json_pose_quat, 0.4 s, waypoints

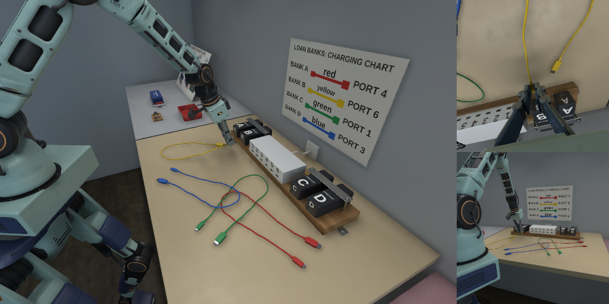R 512 361 915, 30 16 -94, -47 88 0, 11. Base. Camera 573 -384 1368, -7 82 -56, 100 7 -3
{"arm": {"position": [0.512, 0.361, 0.915], "rotation": [0.169, -0.240, 0.955, 0.041], "gripper": 0.011}, "base": [0.000, 0.000, 0.000]}

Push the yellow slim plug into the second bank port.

{"arm": {"position": [0.530, 0.371, 0.918], "rotation": [0.185, -0.238, 0.952, 0.050], "gripper": 0.000}}
